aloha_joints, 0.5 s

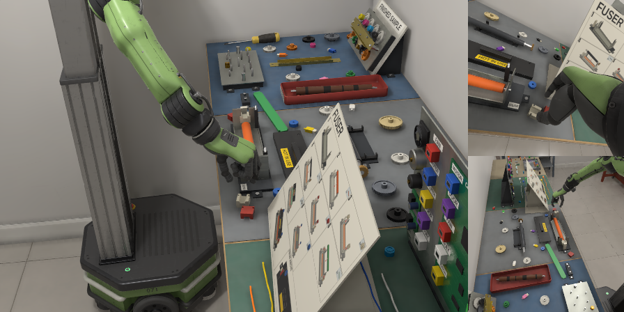R joints -52 84 54 30 103, 290 -693 76, 4 11 -99, 95 -31 1, 23, tips 15 21 124, 15 73 125, 7 44 74, -10 41 66. Torso joints 801. Base. Camera 176 -1815 843, 8 84 -53, 99 -13 -6
[-0.907, 1.470, 0.951, 0.517, 1.792, 0.24, 0.015, 0.021, 0.124, 0.015, 0.073, 0.125, 0.007, 0.044, 0.074, -0.010, 0.041, 0.066, 0.801, 0.000, 0.000, 0.000]

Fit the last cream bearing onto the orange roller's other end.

[-0.912, 1.482, 0.932, 0.549, 1.805, 0.24, 0.015, 0.021, 0.124, 0.015, 0.072, 0.125, 0.007, 0.044, 0.074, -0.010, 0.041, 0.066, 0.764, 0.000, 0.000, 0.000]
